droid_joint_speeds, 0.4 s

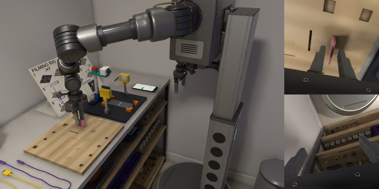R joints -27 6 -12 131 -1 -104 14, 226 -221 26, 0 0 -100, 0 100 0, 110. L joints 83 46 -123 87 -52 -3 -43, 497 406 59, 0 0 -100, 9 -100 0, 26. Torso joints 877. Base. Camera -258 1043 703, 46 -75 -48, -86 -51 -2

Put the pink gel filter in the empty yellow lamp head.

[0.00, 0.00, 0.00, 0.00, 0.00, 0.00, 0.00, 0.00, 0.00, 0.00, 0.00, -0.01, 0.00, 0.01, -0.01, 0.98, 0.000, 0.000, 0.000, 0.000]
